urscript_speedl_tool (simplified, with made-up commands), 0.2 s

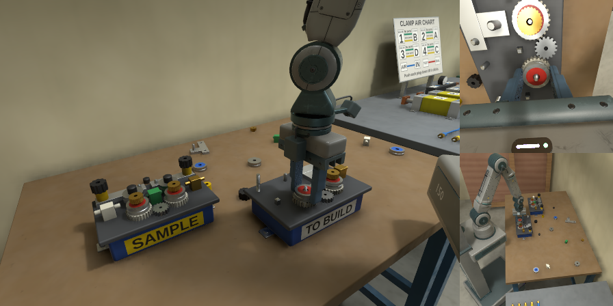R 129 276 413, 0 100 0, 50 0 -86, 39. Base. Camera 359, -2 42 91, 100 5 0

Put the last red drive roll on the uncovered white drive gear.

speedl(in_tool([0.000, 0.000, 0.003, 0.00, 0.00, 0.00]), a=5)
rq_move(129)
set_base([0.000, 0.000, 0.00])
